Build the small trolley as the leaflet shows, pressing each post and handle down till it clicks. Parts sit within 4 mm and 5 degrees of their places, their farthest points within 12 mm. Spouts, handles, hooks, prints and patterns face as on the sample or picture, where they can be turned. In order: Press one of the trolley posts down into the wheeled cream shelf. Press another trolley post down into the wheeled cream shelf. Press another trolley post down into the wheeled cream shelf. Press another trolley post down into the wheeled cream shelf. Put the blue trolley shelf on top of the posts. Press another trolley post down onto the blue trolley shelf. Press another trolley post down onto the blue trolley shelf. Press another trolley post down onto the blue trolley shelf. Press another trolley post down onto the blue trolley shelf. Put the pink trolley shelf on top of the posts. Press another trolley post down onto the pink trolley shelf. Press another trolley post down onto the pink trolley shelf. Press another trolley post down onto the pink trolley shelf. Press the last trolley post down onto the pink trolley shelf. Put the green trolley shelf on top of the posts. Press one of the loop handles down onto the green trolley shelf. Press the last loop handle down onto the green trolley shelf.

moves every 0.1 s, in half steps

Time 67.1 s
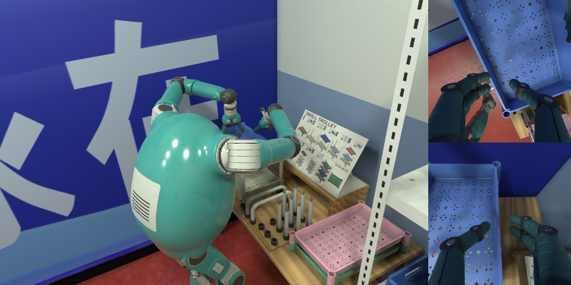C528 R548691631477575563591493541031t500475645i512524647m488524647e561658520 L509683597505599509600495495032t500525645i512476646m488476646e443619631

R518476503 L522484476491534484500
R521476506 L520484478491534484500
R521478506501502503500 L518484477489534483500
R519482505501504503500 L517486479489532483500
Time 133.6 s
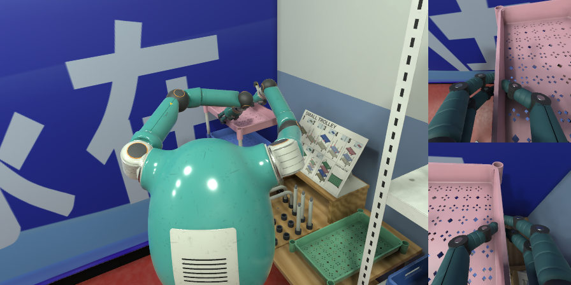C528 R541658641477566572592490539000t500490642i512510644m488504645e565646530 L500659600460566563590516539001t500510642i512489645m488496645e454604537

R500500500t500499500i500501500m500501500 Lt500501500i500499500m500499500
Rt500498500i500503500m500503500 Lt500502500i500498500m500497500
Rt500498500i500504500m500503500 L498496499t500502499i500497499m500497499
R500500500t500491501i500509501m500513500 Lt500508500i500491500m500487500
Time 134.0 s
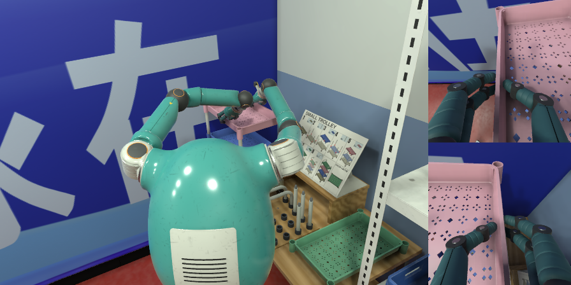C528 R541658641477566571592490539008t500487643i512514645m488508646e565646530 L499658600460566563590517539008t500514643i512486644m488493645e454604537

Rt500486502i500510501m500516500 Lt500513501i500490501m500484501
R500498500t500490502i500507501 L501496498t500511502m500486501
R499488497t500496502i500504501m500508501 L504476495t500504502i500496501m500492501
R500474494t500499501 L507450488498502499500i500498501
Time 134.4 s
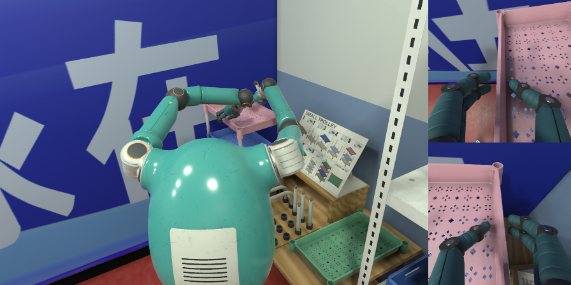C528 R541656641477566571592490539030t500476645i512523646m488523646e565646530 L500655599460566563591517539031t500525645i512477646m488478646e454602537

R502460490 L513430473495506496500t500499501
R503454486498500499500 L518426460489510489500m500499500
R494450483 L516444453482514485500
R482450480498498499500 L513466451479518481500
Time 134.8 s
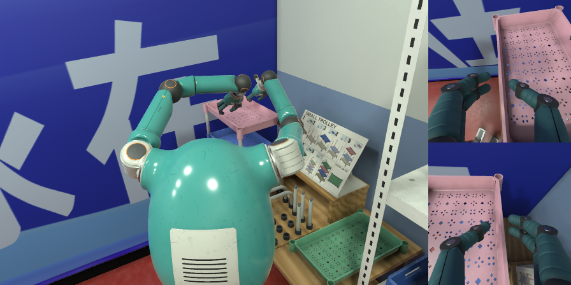C528 R540646638477567571592490539031t500475645i512523646m488524647e566642531 L503642590472575560595512530031t500524646i512476646m488477646e449593535

R466458476498496499500 L509476450478520480500
R455468474498494499500 L505478450476520478500
R446478472496494499500e492492503 L501480449476522478500
R444482474496494500500 L496482451478522479500t500501500
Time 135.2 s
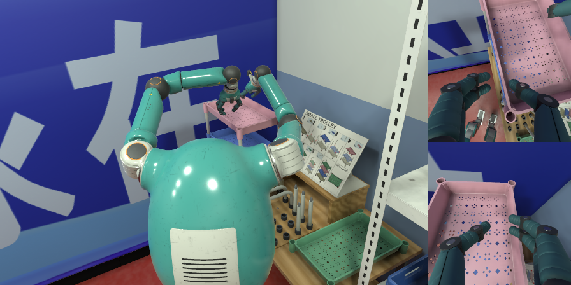C528 R531639632475568569590490542031t500475645i512523646m488524647e565640531 L505637579493587549599500513031t500524646i512476646m488477646e437590536

R442482473496494500500 L491482451479524477500
R442486473 L486484454479524477500
R442486473499496497500 L477486454481524477500
R441488475498496499500 L473488455484524476500
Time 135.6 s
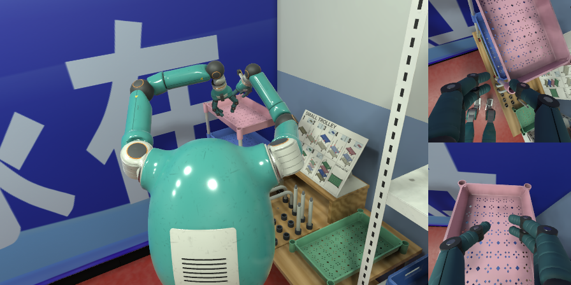C528 R518636626473570567588490546031t500475645i512523646m488524647e561639533 L502634569516592536599484497032t500525646i512476646m488477646e421591538

R443488475498496499500 L466488456484524476500
R445490476 L461490457485526477500
R450490480499498497500 L456494459488524476500
R455494482 L453496462488522476500
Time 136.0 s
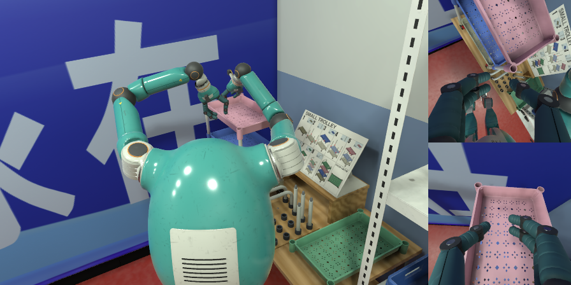C528 R507634622473571566588489547031t500475645i512523646m488524647e556639534 L493631559538590523592465482032t500525646i512476646m488477646e402597536

R463496485 L456496470490520481500
R472498489 L460498476493518484500e436522477
R478496491 L464498477495514485500e441518475
R478498491 L467498481496512488500e447516475
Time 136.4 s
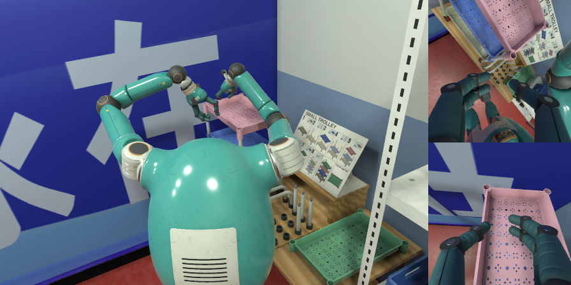C528 R501634619473571565588490547031t500475645i512523646m488524647e553638534 L485631554551585514584454473032t500525646i512476646m488477646e386602531

R485502494 L478502489497508492500
hold
hold
L502502501
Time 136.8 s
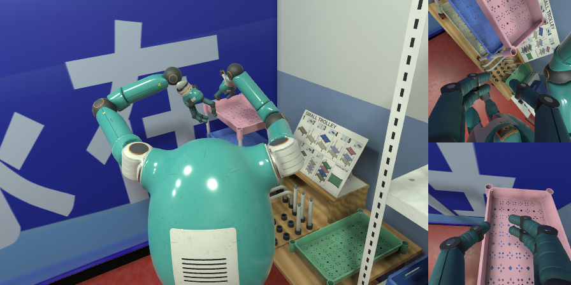C528 R499633619473571565588490547031t500475645i512523646m488524647e552638534 L483631553553584511582451471032t500525646i512476646m488477646e383604529

R500500500
hold
hold
R500502500
hold
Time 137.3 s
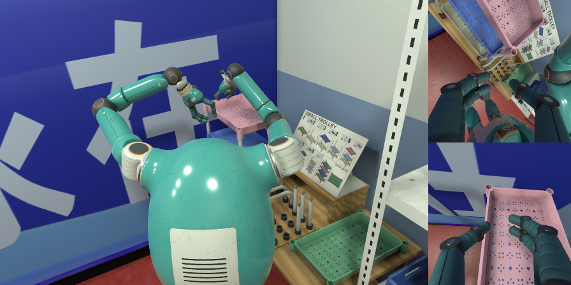C528 R499634619473571565588490547031t500475645i512523646m488524647e552638534 L483631553553584511583451471032t500525646i512476646m488477646e383604529

hold
hold
B500501498
B500502492
R500500500 B499503483
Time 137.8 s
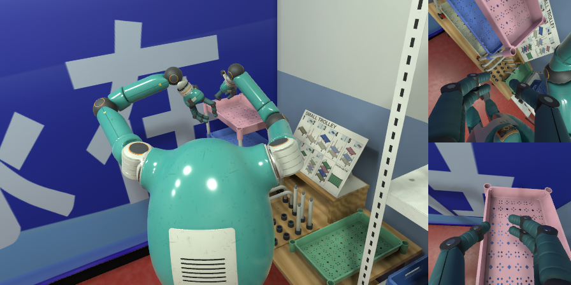C528 R501634618474571566588490546031t500475645i512523646m488524647e552639534 L484631553553584511582451470032t500525646i512476646m488477646e383604530

B499505474
B498508466
B498510458
B498511450
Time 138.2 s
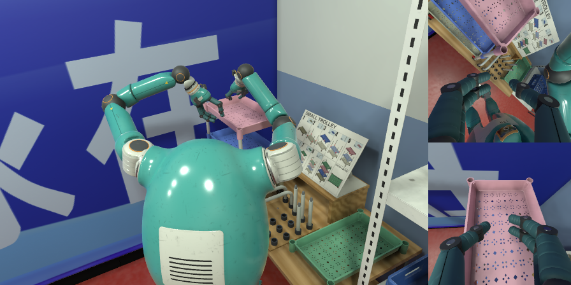C528 R517634615481571568593490536031t500475645i512523646m488524647e558639526 L493631552554584505578451461032t500525646i512476646m488477646e389604539

B498512443
B497514437
B497515431
B497516426
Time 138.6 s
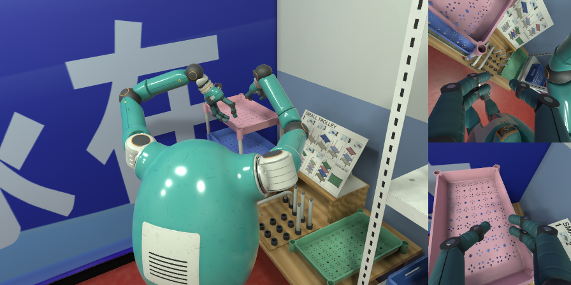C528 R543634605495571571598490517031t500475645i512523646m488524647e566639510 L507631547554584494569451447032t500525646i512476646m488477646e402604554

B498517422
L500500500 B498518420
B497519418
B497519417
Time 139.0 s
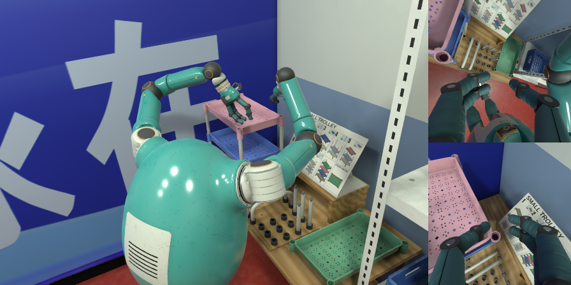C528 R572634586512571570599490493031t500475645i512523646m488524647e571639489 L523631538551584481555452432032t500525646i512476646m488477646e423604570

B497518416
B497518417
B497518419
R500500500 B497517423
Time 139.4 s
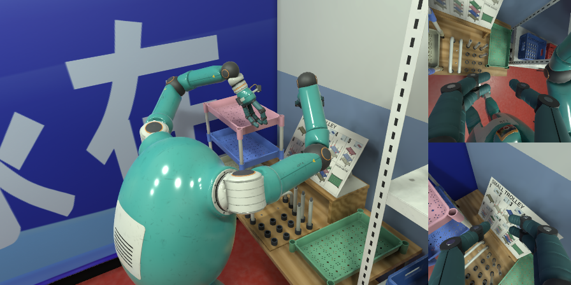C528 R596634559529571565595490469031t500475645i512523646m488524647e571639465 L537631525545584469536452420032t500525646i512476646m488477646e448604581

B498516426
B498516430
B498514436
B497513443
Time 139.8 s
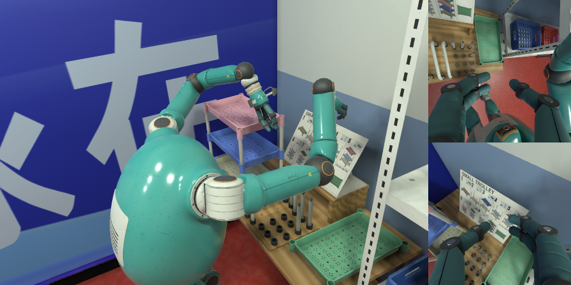C528 R610634534541571558587490451031t500475645i512523646m488524647e567639446 L546631513538584461520451415032t500525646i512476646m488477646e470604585

B498511449
B498509456
B498508465
B499506474
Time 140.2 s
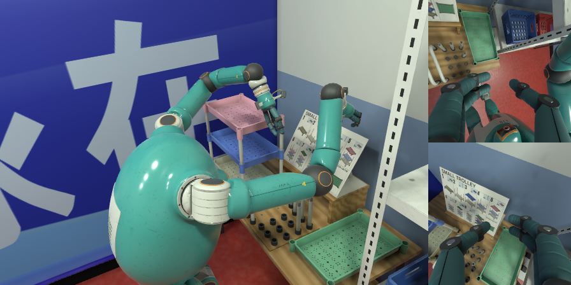C528 R616634517548571552580490441031t500475645i512523646m488524647e562639434 L550631504533584457509452413032t500525646i512476646m488477646e485604585

B499504482
B500502490
hold
hold
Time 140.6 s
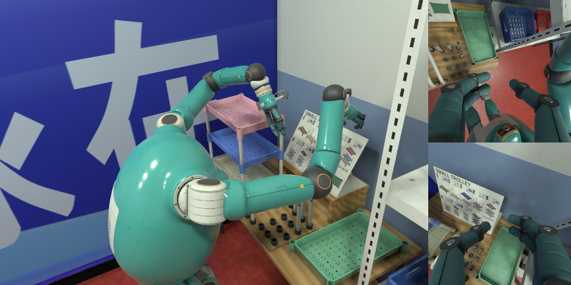C528 R617634514549571551578490439031t500475645i512523646m488524647e561639431 L551631502532584456507451413032t500525646i512476646m488477646e489604585

hold
hold
L494526504495506496500t500501500i500499500m500498500
L490554509488514491500
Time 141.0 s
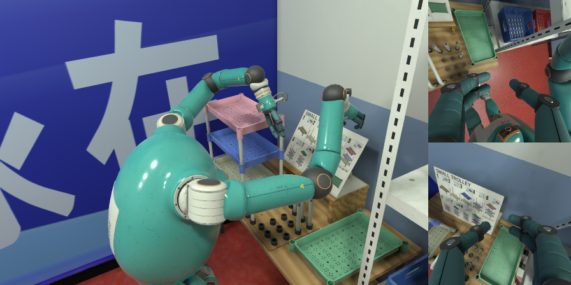C528 R617634513549571551578490439031t500475645i512523646m488524647e561639432 L550634502532582453503449414033t500526646i512476646m488476646e488605586

L485576511485518488500
L480586507485520483500
L474596501484522481500
L469602496484522476500
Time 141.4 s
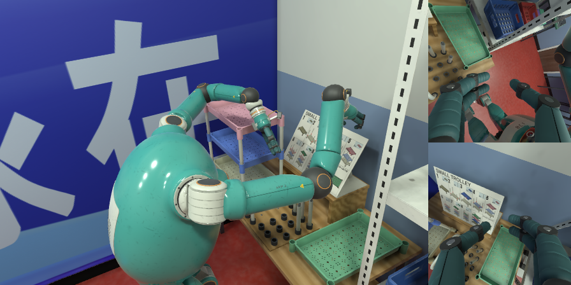C528 R617634514549571551578490439031t500475645i512523646m488524647e561639432 L545653503534572439483441421034t500526646i512475646m488475646e478619594

L466604493486520475500e445558526
L464602488487520473500e453556516
L464600482488518471500e459560512
L463598479488516470500
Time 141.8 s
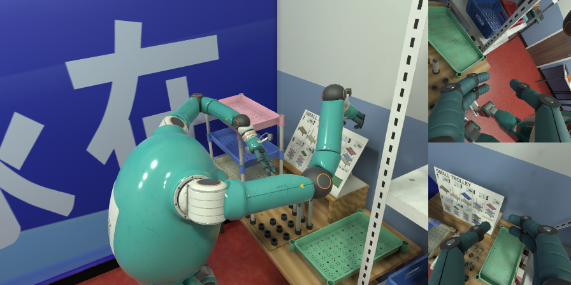C528 R617633514549571551578490439031t500475645i512523646m488524647e561638432 L538675500538558428461440431034t500526646i512475646m488475646e467632598

L460600476491516468500
L461598474491514468500
L463598475493512467500
L469600479496508466500
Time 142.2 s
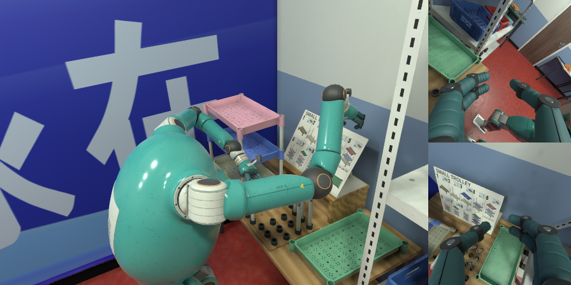C528 R617634514549571551578490439031t500475645i512523646m488524647e561639432 L529696495543544421440448439034t500526646i512475646m488475646e460648598

L483600489499504465500
L499602502503498465500
L519596516509492467500
L534586528514484471500
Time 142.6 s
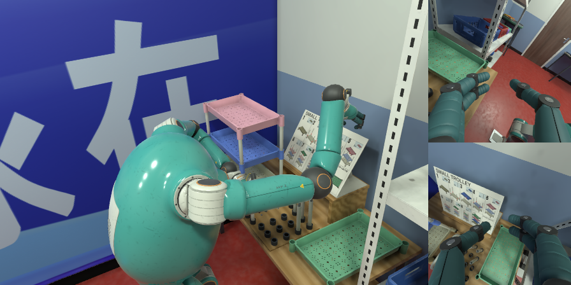C528 R617634514549571551578490439031t500475645i512523646m488524647e561639432 L531716496555534424431467436034t500526646i512475646m488475646e455664594

L551570539516478476500
L561560548517474479500
L569546553517472483500
L572538556518470486500
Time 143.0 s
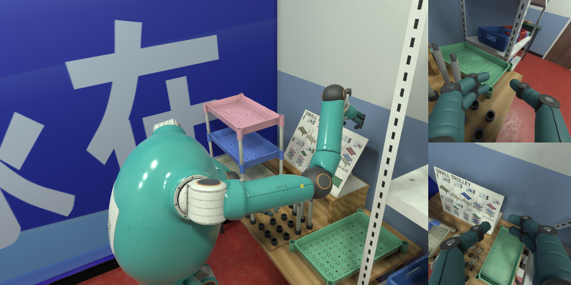C528 R617634514549571551578490439031t500475645i512523646m488524647e561639432 L544728506572534440441485421034t500526646i512475646m488475646e445682583

L576530558518470488500
L577528556517470489500
L572530546514472492500
L563536531510478495500
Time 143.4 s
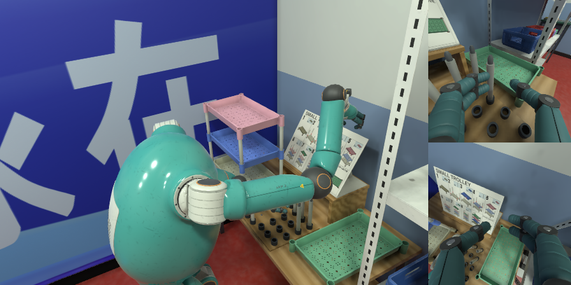C528 R617634514549571551578490439031t500475645i512523646m488524647e561639432 L559736517585534460458498409034t500526646i512475646m488475646e442697569

L546534514505488498500
L530526501
L512516498500498500500
L503504499
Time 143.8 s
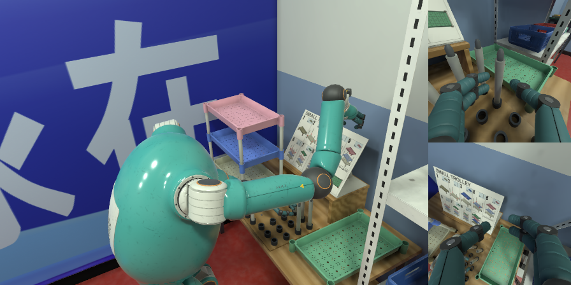C528 R617634514549571551578490439031t500475645i512523646m488524647e561639432 L564741518586534463461500408034t500526646i512475646m488475646e446700563

hold
hold
hold
L513500494
L525498491
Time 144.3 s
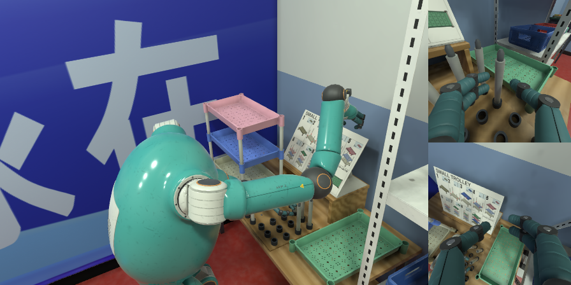C528 R617634514549571551578490439031t500475645i512523646m488524647e561639432 L565740518587534463461500408034t500526646i512475646m488475646e447701562

L530498488
L525500491t500496500i500504500m500504500
L516500493t500488500i500511500m500511500
L507500498i500511500m500511500
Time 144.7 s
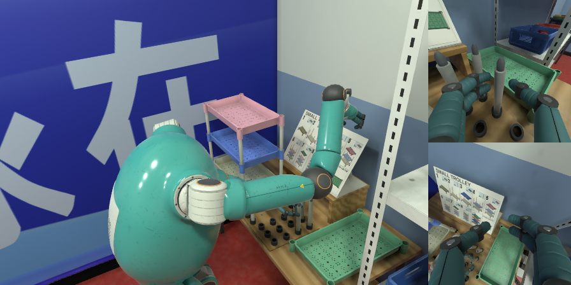C528 R617634514549571551578490439031t500475645i512523646m488524647e561639432 L571740515586534463461500408026t500522646i512479646m488479646e452701560

Lt500497499i500502500m500502500
Lt500493498i500505499m500505499
Lt500489495i500508497m500508497
Lt500488496i500509497m500509497
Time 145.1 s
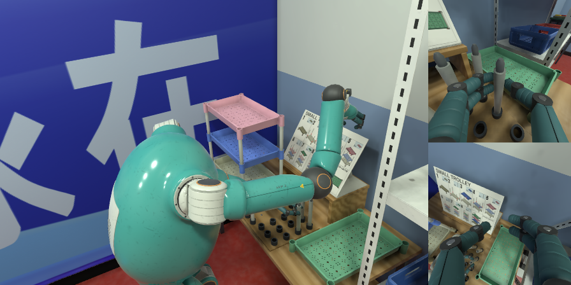C528 R617634514549571551578490439031t500475645i512523646m488524647e561639432 L571740516586534463461500408013t500515645i512484646m488484646e452701560

Li500509497m500509497
hold
hold
L500480500
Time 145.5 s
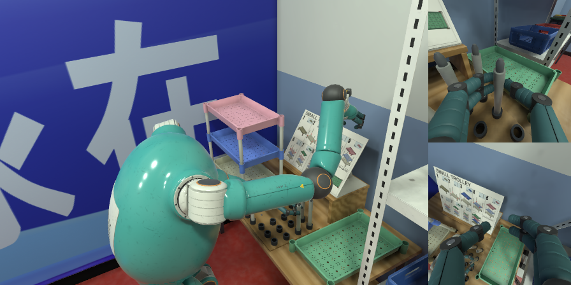C528 R617634514549571551578490439031t500475645i512523646m488524647e561639432 L571740516586534463461500408013t500514645i512485646m488484646e452701560

L500458500
L498436499
L494422498
L487406501503500503500
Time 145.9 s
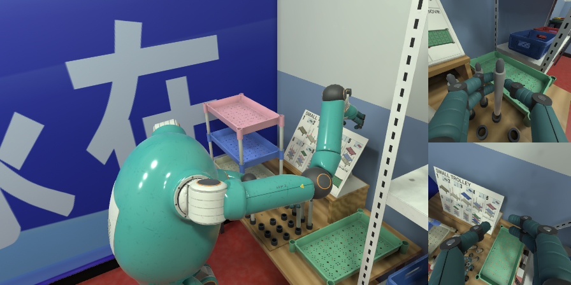C528 R617634514549571551578490439031t500475645i512523646m488524647e561639432 L570728516586534463461500408013t500514645i512485646m488484646e450702560

L480398503505498504500
L474394507506498507500
L470392510506498507500
L473390515506498507500
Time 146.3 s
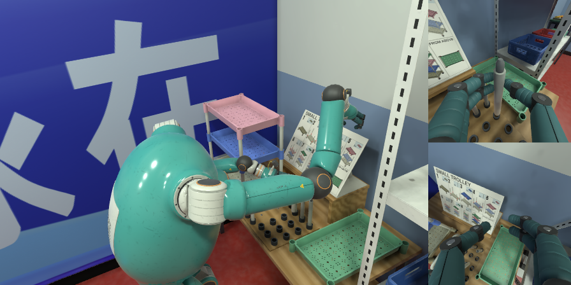C528 R617634514549571551578490439031t500475645i512523646m488524647e561639432 L565705517585540466462502407013t500514645i512485646m488484646e448701563

L473394519504498506500
L475394525502496505500
L478394528502496505500
L481394531503496503500
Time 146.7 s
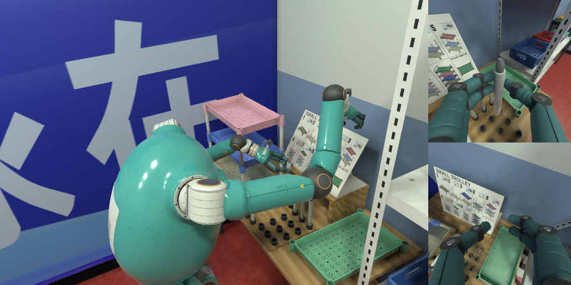C528 R617634514549571551578490439031t500475645i512523646m488524647e561639432 L560682522585544469465503406013t500514645i512485646m488484646e454694571

L484396537503496503500
L484398541501494503500
L486398546499494502500
L489400549499494502500
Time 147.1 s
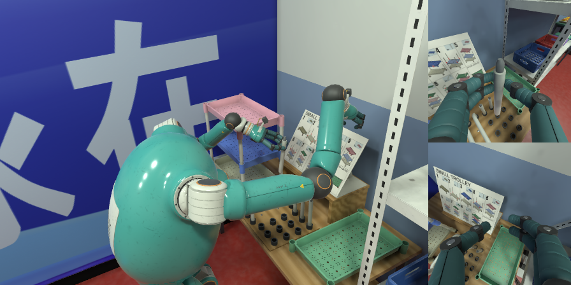C528 R617634514549571551578490439031t500475645i512523646m488524647e561639432 L557660531585546473468503405013t500514645i512485646m488484646e462681581

L490400552500494500500
L493404557498494499500e520442531
L495406562496492499500e516446526
L494412569496490499500e509448525
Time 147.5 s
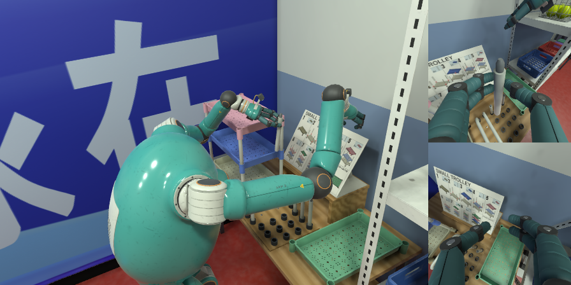C528 R617634514549571551578490439031t500475645i512523646m488524647e561639432 L555639544586545476473501404013t500514645i512485646m488484646e467668588

L494418575497490497500
L492426581497488497500
L490430586497484497500
L486438591499482497500
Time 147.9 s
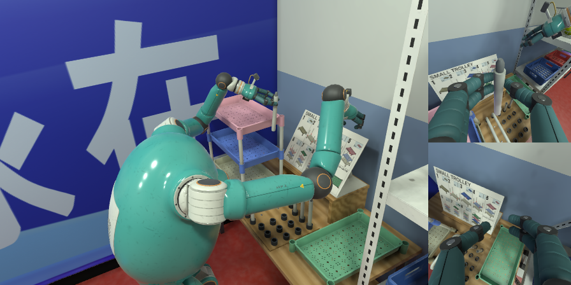C528 R617634514549571551578490439031t500475645i512523646m488524647e561639432 L554622561589543483482499402013t500514645i512485646m488484646e466658594

L484448597499480497500e482472514
L480456600500478496500e479480511
L479464602500476496500e474484511
L476472605501474498500e470484510
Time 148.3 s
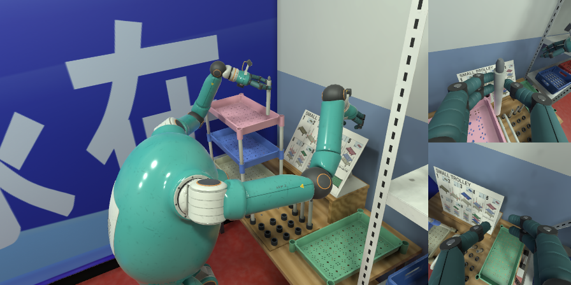C528 R617634514549571551578490439031t500475645i512523646m488524647e561639432 L550612583591541497497499400013t500514645i512485646m488484646e461653597

L474476606501474498500e471486508
L474478606501474496500e474490507
L474486606501472496500e474490507
L474488606501472498500e476492506
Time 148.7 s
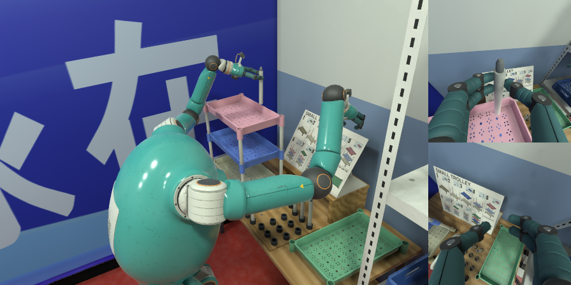C528 R617634514549571551578490439031t500475645i512523646m488524647e561639432 L544608606591539515516499401013t500514645i512485646m488484646e455650598

L474490606501472498500e479492505
L474496606501472498500e481496503
L472498605501470496500e482496502
L472500605501470496500e484496502
